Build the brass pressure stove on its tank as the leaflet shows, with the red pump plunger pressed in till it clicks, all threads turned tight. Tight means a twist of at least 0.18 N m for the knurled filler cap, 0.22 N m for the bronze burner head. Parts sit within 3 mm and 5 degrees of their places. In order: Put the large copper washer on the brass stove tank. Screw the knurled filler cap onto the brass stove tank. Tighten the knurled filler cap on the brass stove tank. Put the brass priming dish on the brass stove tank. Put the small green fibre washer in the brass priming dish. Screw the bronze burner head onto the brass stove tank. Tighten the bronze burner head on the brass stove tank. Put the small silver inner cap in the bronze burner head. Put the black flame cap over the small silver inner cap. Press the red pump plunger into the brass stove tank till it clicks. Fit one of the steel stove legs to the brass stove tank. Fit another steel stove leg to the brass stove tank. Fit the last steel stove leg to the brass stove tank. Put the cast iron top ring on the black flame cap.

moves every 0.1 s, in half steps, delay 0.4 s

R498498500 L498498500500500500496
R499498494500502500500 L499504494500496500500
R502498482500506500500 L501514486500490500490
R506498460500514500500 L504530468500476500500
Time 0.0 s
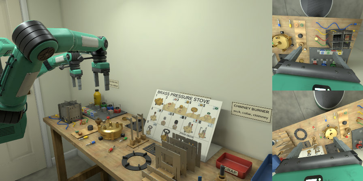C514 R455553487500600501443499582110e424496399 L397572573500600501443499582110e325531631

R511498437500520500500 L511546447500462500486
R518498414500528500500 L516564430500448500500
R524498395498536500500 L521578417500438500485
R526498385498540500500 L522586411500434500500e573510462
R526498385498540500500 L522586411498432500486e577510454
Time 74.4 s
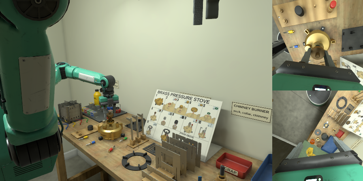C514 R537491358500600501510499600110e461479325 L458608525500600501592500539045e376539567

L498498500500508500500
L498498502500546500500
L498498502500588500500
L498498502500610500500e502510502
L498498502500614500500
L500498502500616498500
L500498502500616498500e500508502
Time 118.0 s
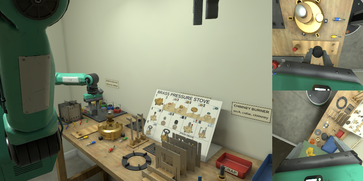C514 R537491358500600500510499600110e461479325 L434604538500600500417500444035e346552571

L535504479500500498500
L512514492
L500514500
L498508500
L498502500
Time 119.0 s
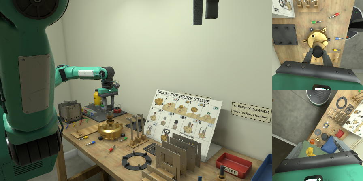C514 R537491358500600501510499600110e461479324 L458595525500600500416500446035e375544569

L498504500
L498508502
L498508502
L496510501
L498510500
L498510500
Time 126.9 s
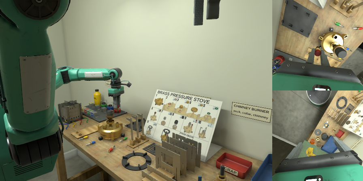C514 R537491358500600500510499600110e461479324 L469599542500600501452500413020e377547569

L492546480
L497530493498498500500
L496514499
L496506499
hold
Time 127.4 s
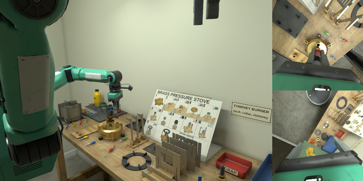C514 R537491358500600501510499600110e460479324 L469602521500600502469502405020e387545566

hold
hold
hold
hold
hold
L498500502
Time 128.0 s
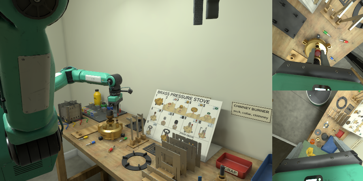C514 R537491358500600501510499600110e460479324 L469606521500600501470501405020e387547566

L498504502
L496506501
L496508501498500498500
L496510501
L498510502
L498510500
L498510500
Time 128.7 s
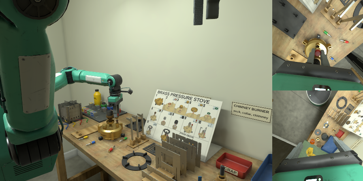C514 R537491358500600501510499600110e460479324 L469606521500600501470501405020e387547567

L498510500
L498510500
L498508500
L496508499
L496510499
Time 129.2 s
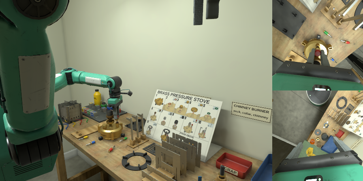C514 R537491358500600501510499600110e461479324 L468610521501600500470500405020e386549567

L498510500
L498510500
L498508500
L498504500
L498500502
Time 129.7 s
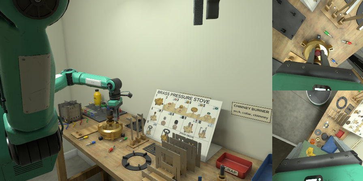C514 R537491358500600501510499600110e461479324 L468612521501600500470501405020e386551567

hold
hold
L498504502
L498506502
L498510502
L498514502
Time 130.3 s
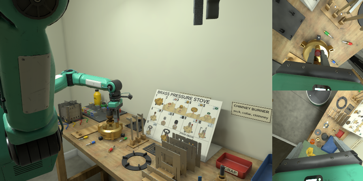C514 R537491358500600501510499600110e460479324 L468614521501600500470500405020e386552567

L496516501
L496518501
hold
hold
L496506501
L496496501e502494498
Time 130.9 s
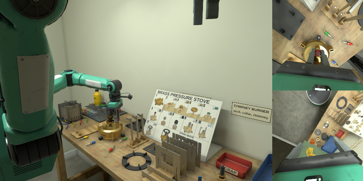C514 R537491358500600501510499600110e461478324 L469615521502600500470501405020e386552567

L496494501e505490497
hold
hold
hold
hold
L496498499
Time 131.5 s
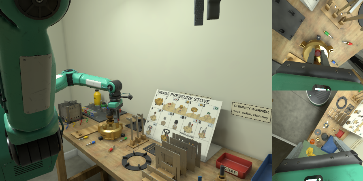C514 R537491358500600501510499600110e461479324 L469615521501600500470501405020e386551567

hold
hold
hold
L498498500
hold
hold
hold
L498498500500500500510
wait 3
L496484501
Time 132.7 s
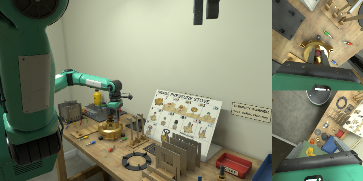C514 R537491358500600501510499600110e460478324 L469615521501600500470501405020e387551567

L496468501
L500448500
L507434497500504500500
L525424489500510500500
L543424480500520500496
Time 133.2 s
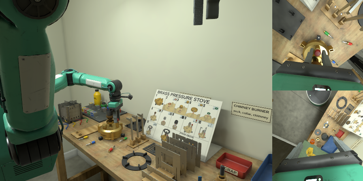C514 R537491358500600501510499600110e460478324 L469614521501600500470501405030e387550567

L572436470500530500500
L592450460500538500495e596474452
L605460454500544500500e606480442
L605464454500544500500e605488436
L592484460500540500500e588496440
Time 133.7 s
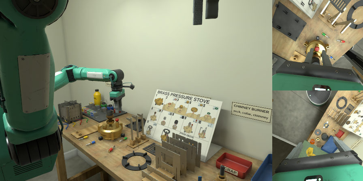C514 R537491358501600501510499600110e460478324 L474597519501600500463500407029e391544564

L570506469500532498500e569506451
L540520484500518498500e538512473
L513522495e518516490
L500514502
L496506501500500498500
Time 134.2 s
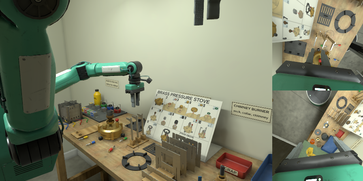C514 R537491358500600501510499600110e460478324 L500587508499600500432499427024e416539550

L498502500
hold
hold
hold
L496498501
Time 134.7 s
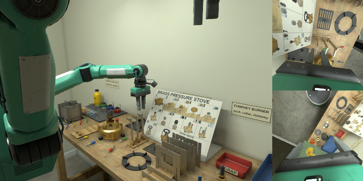C514 R537491358500600501510499600110e460479324 L506591506500600500426500433024e421541547

hold
hold
hold
L498510502
L498522502
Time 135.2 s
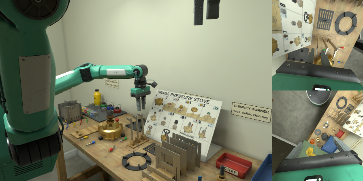C514 R537491358500600501510499600110e460479324 L506592506500600500426500433024e421541547

L498532502500498500500
L498532502
L498534502
L496534501
L496530501
L498524502500500500500
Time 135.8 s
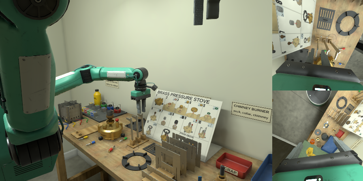C514 R537491358500600501510499600110e460479324 L506597506500600500426500432024e421543547

L498514500
hold
hold
L496498499500500500476
hold
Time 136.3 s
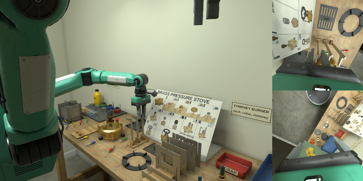C514 R537491358500600501510499600110e460479324 L506605506500600500426500432024e422548548

hold
hold
L496498501
hold
hold
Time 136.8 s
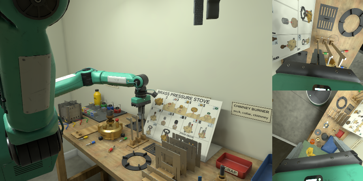C514 R537491358500600501510499600110e460479324 L506605506500600500427500432004e422548548

hold
hold
L496498501
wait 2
L496484501
L496468501
L496446501
L491432504500494500500
L474428519500470500500
